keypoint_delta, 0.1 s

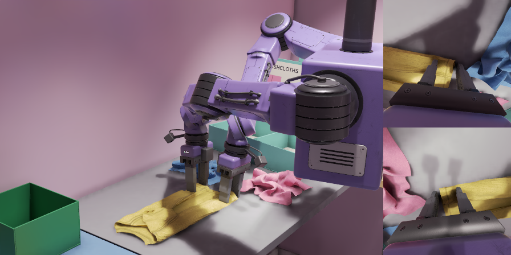R 117 610 1390, -10 100 1, -60 -5 -80, 44. L 29 610 1457, 4 100 -9, 60 5 80, 46. Base. Camera 625, 1 29 96, 100 -2 0

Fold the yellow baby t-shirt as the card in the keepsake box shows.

R498503499498500496504500503 L499503499498500495503500503 B500500500
